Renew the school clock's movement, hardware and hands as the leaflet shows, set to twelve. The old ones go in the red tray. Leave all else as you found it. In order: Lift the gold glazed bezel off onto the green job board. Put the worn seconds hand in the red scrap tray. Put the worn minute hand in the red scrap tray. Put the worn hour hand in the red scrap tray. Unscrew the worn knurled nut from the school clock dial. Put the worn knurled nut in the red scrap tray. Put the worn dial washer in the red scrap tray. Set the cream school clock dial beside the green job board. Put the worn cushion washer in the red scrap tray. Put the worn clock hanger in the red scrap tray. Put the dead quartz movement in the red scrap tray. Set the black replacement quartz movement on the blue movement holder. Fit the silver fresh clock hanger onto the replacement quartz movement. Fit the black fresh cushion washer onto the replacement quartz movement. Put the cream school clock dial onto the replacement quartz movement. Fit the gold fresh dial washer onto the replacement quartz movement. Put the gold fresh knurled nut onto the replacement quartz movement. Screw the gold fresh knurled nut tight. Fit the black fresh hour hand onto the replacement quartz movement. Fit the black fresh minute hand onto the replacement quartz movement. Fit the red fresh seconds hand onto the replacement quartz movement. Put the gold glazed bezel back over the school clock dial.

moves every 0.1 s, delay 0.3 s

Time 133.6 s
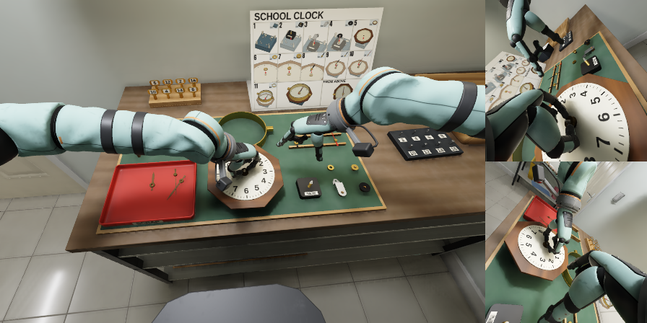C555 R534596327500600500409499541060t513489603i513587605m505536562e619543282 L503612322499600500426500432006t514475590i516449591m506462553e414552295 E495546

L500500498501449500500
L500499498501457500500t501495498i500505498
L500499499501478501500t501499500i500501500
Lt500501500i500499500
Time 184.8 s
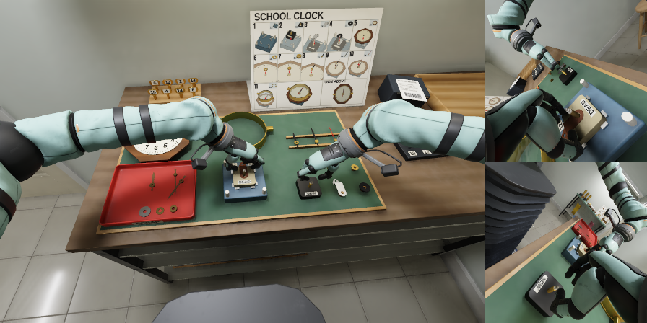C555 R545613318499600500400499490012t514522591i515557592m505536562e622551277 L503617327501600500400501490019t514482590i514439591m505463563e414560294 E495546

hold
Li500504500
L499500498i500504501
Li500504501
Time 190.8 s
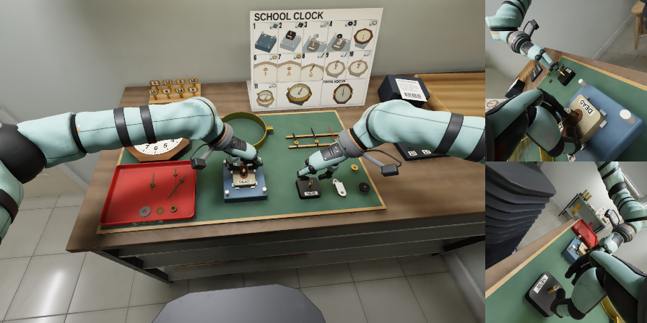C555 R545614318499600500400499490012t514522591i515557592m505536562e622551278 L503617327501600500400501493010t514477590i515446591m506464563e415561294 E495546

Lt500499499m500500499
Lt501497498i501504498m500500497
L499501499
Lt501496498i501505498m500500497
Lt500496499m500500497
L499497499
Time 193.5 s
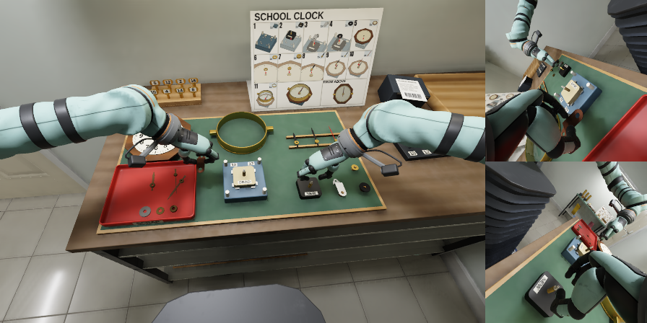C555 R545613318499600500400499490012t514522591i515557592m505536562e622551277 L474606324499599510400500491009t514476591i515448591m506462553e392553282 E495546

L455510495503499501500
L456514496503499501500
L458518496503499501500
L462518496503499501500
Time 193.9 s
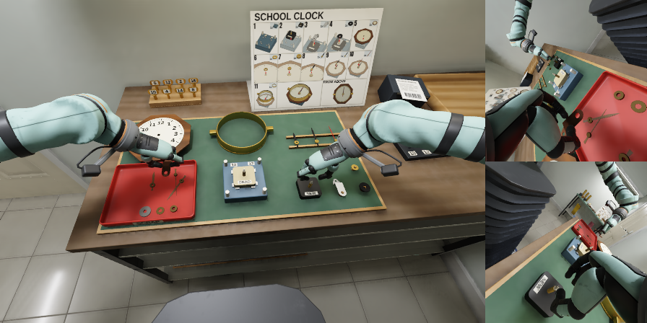C555 R545613318499600500400499490012t514522591i515557592m505536562e622551277 L453608323497599516401499490009t514476591i515448591m506462553e380550269 E495546

L468517496
L478515497501500501500
L488513498501500501500
L495513499
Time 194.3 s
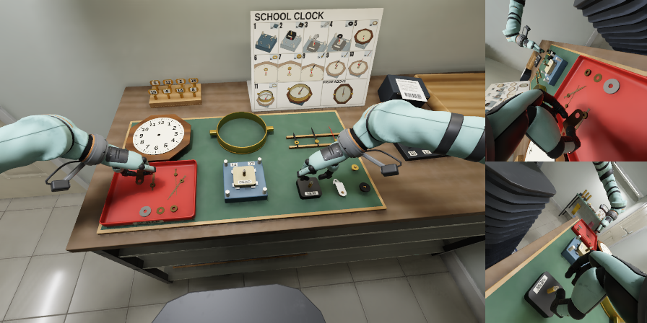C555 R545613318499600500400499490012t514522591i515557592m505536562e622551278 L435616321496598520401499488009t514476591i515448591m506462553e373552257 E495546

L499512499t500496498i500504499
L500507499500499500500t500499499i500501499
L500501499500498500500t500501500i500499500
Lt500502500
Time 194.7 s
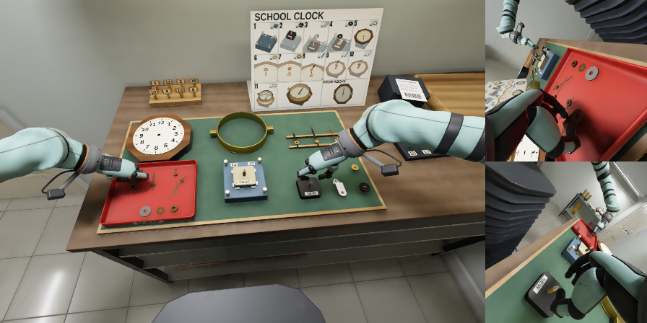C555 R545613318499600500400499490012t514522591i515557592m505536562e622551278 L430623321495598521401498488009t514476591i515448591m506462553e372554254 E495546

L500498499500501500500t500503500i500498500
L500498499500501500500t499504500i499494500m500501503
L501498499500499500500t500501500i500497500m500501506
L501492499t500499500i500498500m500501506
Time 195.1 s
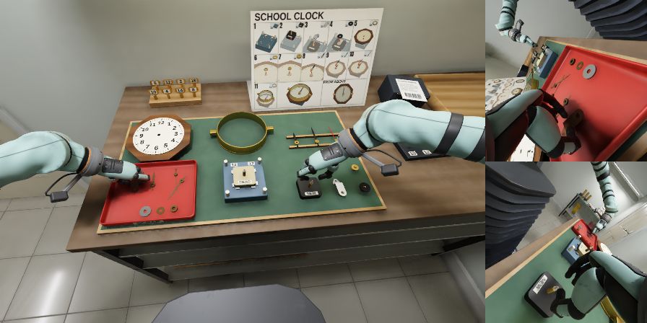C555 R545613318499600500400499490012t514522591i515557592m505536562e622551278 L430624321495598521401498487010t514477591i515447591m506462553e372555254 E495546

L503484499m500500505
L512476499499500500500m500500504
L523471500497500500500e505487513
L532469500496500499500e508488519
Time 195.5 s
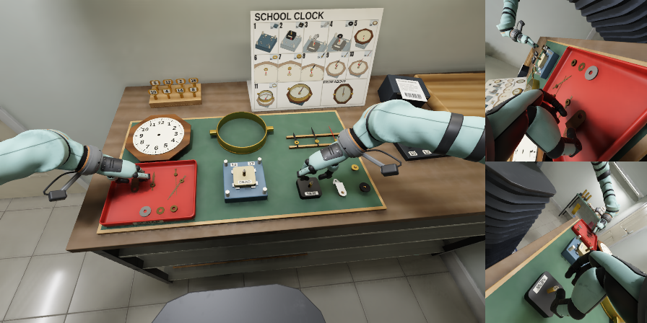C555 R545613318499600500400499490012t514522591i515557592m505536562e622551277 L431622321495598521401498487013t514479591i515443591m506464559e372555253 E495546

L538470500496501499500e511492523
L543477500496501499500e515497527
L547484501496501498500
L549491500496501498500
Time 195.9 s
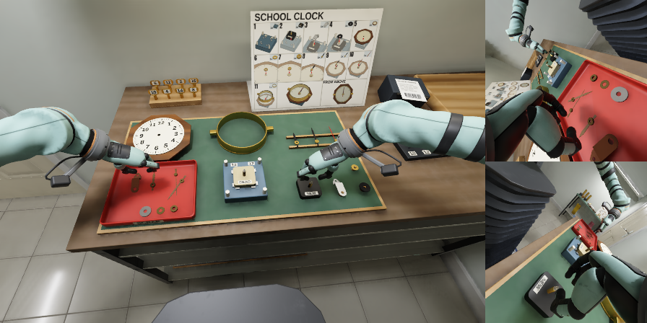C555 R545613318499600500400499490012t514522591i515557592m505536562e622551278 L442610321496599517401498487012t514478591i515443591m506464562e374549258 E495546

L549496500496501499500
L550497500497500499500
L550498500497500498500
L550497500497501498500
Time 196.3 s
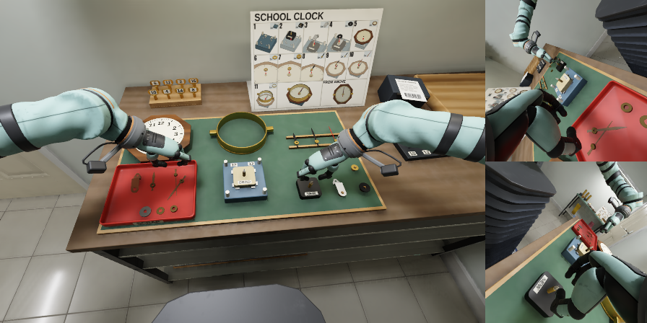C555 R545614318499600500400499490012t514522591i515557592m505536562e622551278 L463605322498599510401499488012t514478591i515443591m506464562e382549271 E495546

L549497500497501498500
L547498500497501498500
L543500500497500499500e536502520
L530504500498500499500e527503514
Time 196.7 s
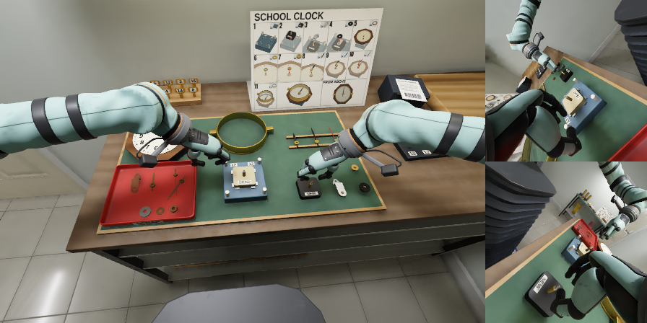C555 R545614318499600500400499490012t514522591i515557592m505536562e622551277 L485604322499600504401500489012t514478591i515443591m506464562e396552285 E495546

L517507499
L507505499
hold
hold
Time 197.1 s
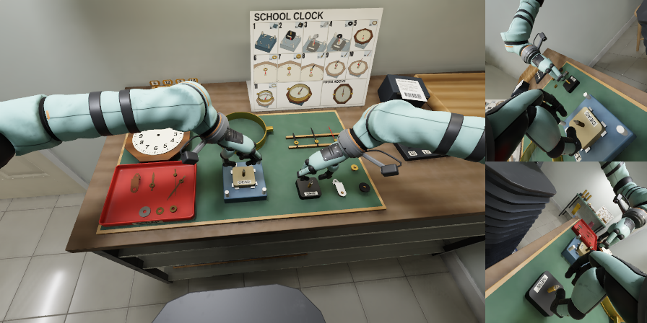C555 R545614318499600500400499490012t514522591i515557592m505536562e622551277 L501606322500600500400500490012t514478591i515443591m506464562e410552294 E495546

hold
R499505499 L499505499
R499511499 L499511499
R499512499 L500512499
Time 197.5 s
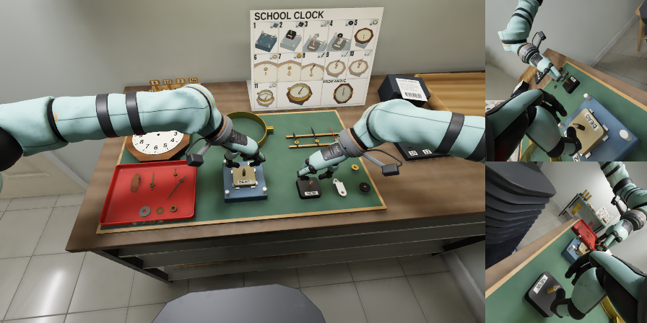C555 R545613318499600500400499490012t514522591i515557592m505536562e622551277 L503607322501600500400501490012t514478591i515443591m506464562e412553294 E495546

R499512500 L500511499
R499511499 L499510499
R499508498 L499508499
R499503499 L499504499
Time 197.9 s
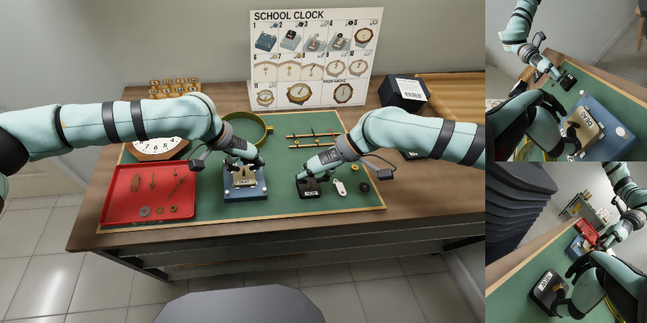C555 R545618318499600500400499490012t514522591i515557592m505536562e622553278 L503611322501600500400501490012t514478591i515443591m506464562e412556294 E495546

hold
hold
Rt500503500i500497500 Lt501498500i500502500
Rt500505500i500495500 Lt500495500i500505500
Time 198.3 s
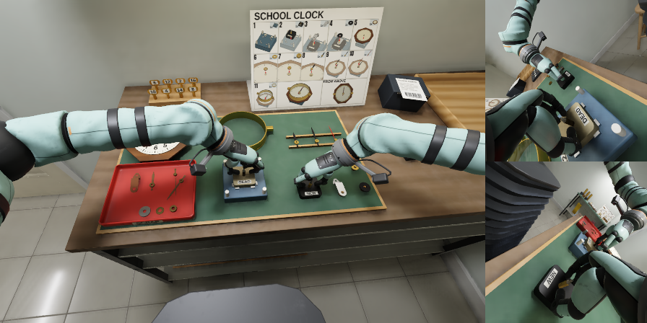C555 R545622318499600500400499490012t514522591i515557592m505536562e621556278 L503615322501600500401501490012t514478591i515443591m506464562e413559294 E495546

Ri500494500
Ri501494499 Lt500497500i500505501
Ri501494499 Lt500498500i500505501
Rt501502500i501494500 Li500505500
Rt500502499i500495500 Lt500498500i501506500
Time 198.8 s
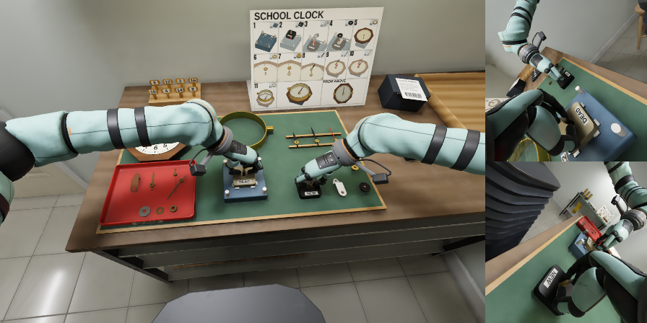C555 R545622318499600500400499490006t514526591i515552592m505536562e621556278 L503615322501600500400501490006t514474591i515447591m506464562e413559294 E495546

Rt500503500i500495500 Li501506499
Rt500501500i500499500 Lt500497500i500503500
Rt500501499i500498499 Lt500498499i500500499
Rt501503497i501496497m500500497 Li501503498
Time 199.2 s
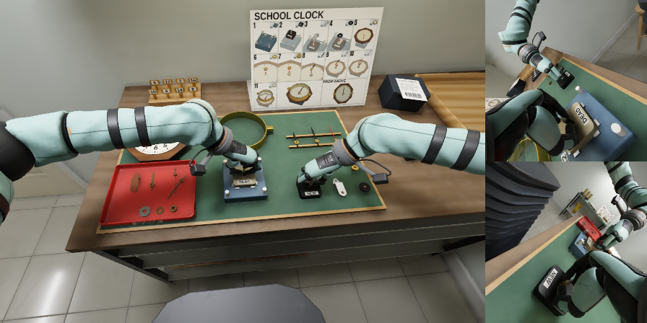C555 R545622318499600500400499490001t515528591i515546592m505536562e621556278 L503615322501600500401501490001t514472591i515453592m506464562e413559294 E495546

Lt501496497i501506496m500500498
Rt501505498i501495497 Li501506497m500500497
Ri501496498m500500497
L499498498m500500497
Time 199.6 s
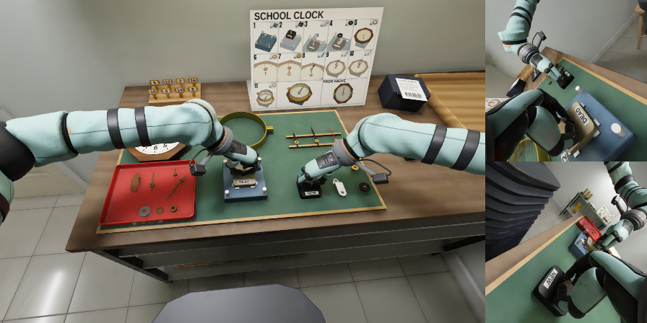C555 R545622318499600500400499490000t515528590i516545592m505536561e621556278 L503615322501600500400501490000t514471591i516454592m506464562e413559294 E495546

R499496499i501495498m500500497 L499495498i501504498
R499492499m500500497 L499492499t500498499i500503499m500500497
R499488499 L499489499
R499486498m501500498 L499486499
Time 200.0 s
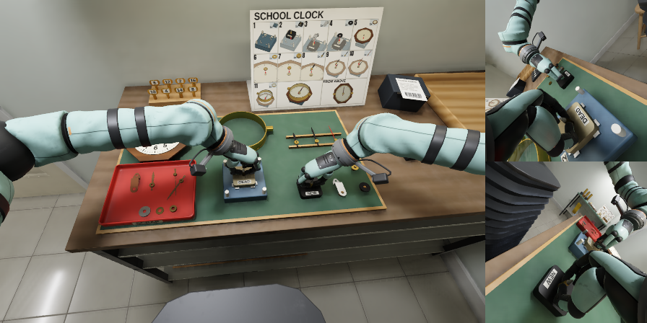C555 R545621318499600500400499490000t515529590i516545592m505536557e621556278 L503615322501600500400501490000t515471590i516455592m506463558e413559294 E495546

R499484498 L499484499
R499484499m500501498 L499484499
R499490499 L500489499
R499496499 Lm500500501
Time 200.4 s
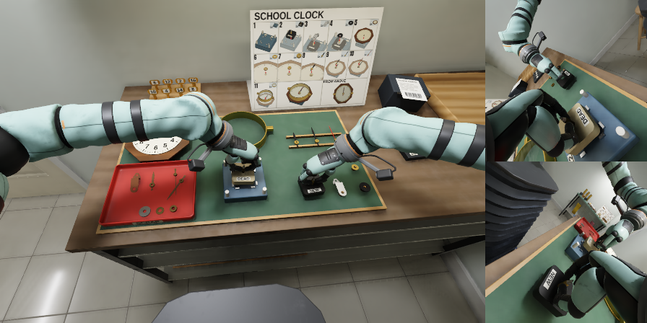C555 R545617318499600500400499490000t515529590i516544592m505536555e622553278 L503610322501600500401501490000t515471590i516455592m506463556e412556294 E495546

hold
hold
L492499497
L484498494500500499500
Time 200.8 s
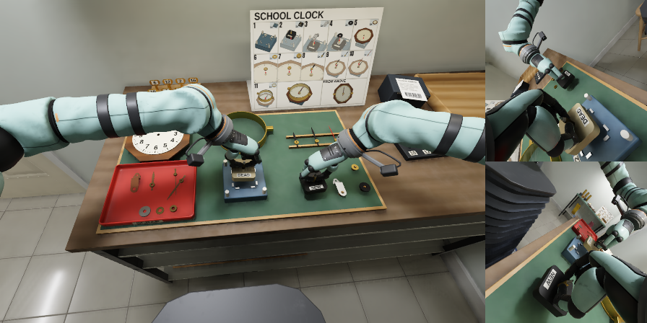C555 R545614318499600500400499490000t515529590i516544592m505537553e622551277 L503607322501600500400501490000t515471590i516455592m506464556e412554294 E495546

L475498492
R498497499 L468498491500500499500
R491493500 L462498490
R482488501 L458497489499499499500
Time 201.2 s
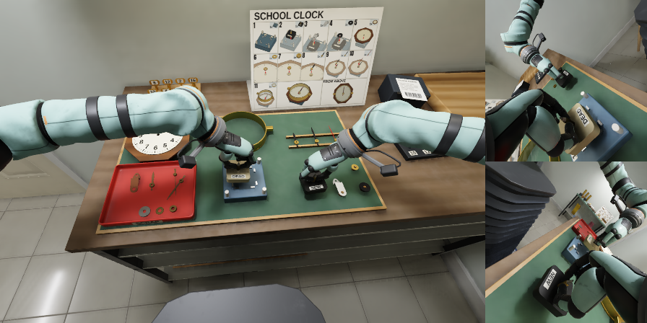C555 R545614318499600500400499490000t515529590i516544592m505537553e622551277 L498607321502600500401502490000t514471590i516455592m506464557e409554293 E495546

R469483502 L457498488499499499500t501497499i501504498m500499499
R458480503 L457498488500500499500t501496499
R451485504501502502500 L456498488500500499500i501505498m500500498
R447492504502503503500e470506529 L457499489499500499500i501505497m500500498
